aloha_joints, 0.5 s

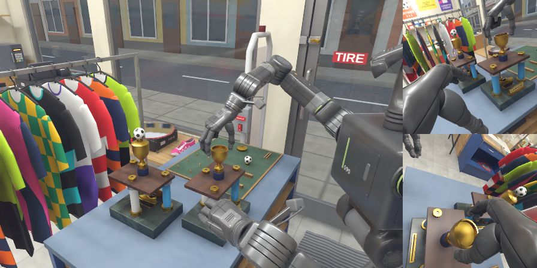R joints 131 39 -112 106 95 -58 44, 480 -110 1199, 0 0 -100, 92 40 0, 70, tips 17 4 124, 24 88 126, 6 88 125, -10 40 66, -22 39 59. L joints 53 51 -32 97 110 -67 -12, 475 175 1138, -10 -56 -82, -64 67 -38, 96, tips 15 12 123, 21 -106 124, 4 -106 125, -13 -107 122, -28 -104 102. Torso joints 354. Base. Camera 563 691 1606, -3 -91 -40, -100 3 0
[0.921, 0.895, -0.552, 1.690, 1.911, -1.166, -0.215, 1.00, 0.015, 0.012, 0.123, 0.021, -0.106, 0.124, 0.004, -0.106, 0.125, -0.013, -0.107, 0.122, -0.028, -0.104, 0.102, 2.280, 0.689, -1.961, 1.846, 1.665, -1.019, 0.765, 0.73, 0.017, 0.004, 0.124, 0.024, 0.088, 0.126, 0.006, 0.088, 0.125, -0.010, 0.040, 0.066, -0.022, 0.039, 0.059, 0.354, 0.000, 0.000, 0.000]

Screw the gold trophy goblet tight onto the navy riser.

[0.921, 0.896, -0.552, 1.692, 1.911, -1.166, -0.215, 1.00, 0.015, 0.012, 0.123, 0.021, -0.106, 0.124, 0.004, -0.106, 0.125, -0.013, -0.107, 0.122, -0.028, -0.104, 0.102, 2.276, 0.691, -1.963, 1.853, 1.659, -1.016, 0.770, 0.63, 0.015, 0.010, 0.124, 0.024, 0.084, 0.126, 0.006, 0.083, 0.125, -0.010, 0.040, 0.065, -0.021, 0.039, 0.059, 0.354, 0.000, 0.000, -0.001]
